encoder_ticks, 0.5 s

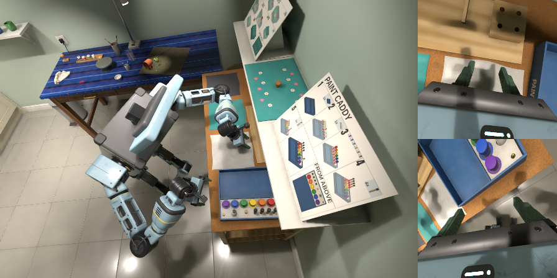R joints 98 34 -50 122 72 -98 70, 488 -96 125, 27 34 -90, 12 -94 -32, 110. L joints 104 49 -69 117 46 -103 85, 565 284 73, 49 29 -82, 47 -88 -3, 55. Torso joints 306. Base. Camera 753 -319 1127, -33 43 -84, 89 45 -12
3167,2433,1479,3433,2868,928,2848,110,3230,2606,1265,3384,2572,881,3018,55,306,0,0,2048

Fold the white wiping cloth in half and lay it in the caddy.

3282,2267,1346,3415,2768,912,2856,110,3230,2606,1266,3385,2572,881,3018,55,305,0,0,2048
